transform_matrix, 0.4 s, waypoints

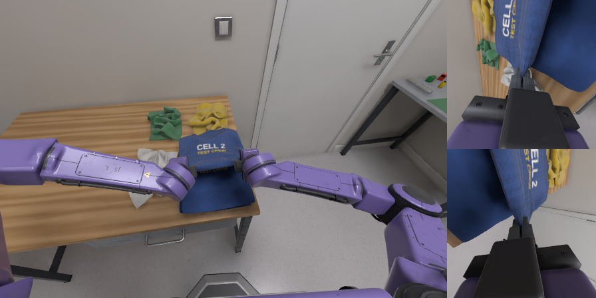R 505 -94 970, 68 8 -73, 73 7 68, 8. L 484 112 968, 67 7 -74, -73 -8 -67, 8. Base. Head -3 50. Camera 127 -4 1492, 64 -3 -77, -5 -100 0
right matrix: -0.102 0.729 0.677 0.505 0.995 0.070 0.075 -0.094 0.007 0.681 -0.732 0.970; gripper: 0.008
left matrix: 0.103 -0.735 0.671 0.484 -0.995 -0.079 0.066 0.112 0.004 -0.674 -0.739 0.968; gripper: 0.008
base: 0.000 0.000 0.000
head: -0.052 0.872

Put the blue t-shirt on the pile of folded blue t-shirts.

right matrix: -0.103 0.725 0.681 0.459 0.995 0.072 0.074 -0.099 0.005 0.685 -0.729 0.922; gripper: 0.005
left matrix: 0.105 -0.725 0.680 0.438 -0.994 -0.079 0.070 0.108 0.003 -0.684 -0.729 0.921; gripper: 0.004
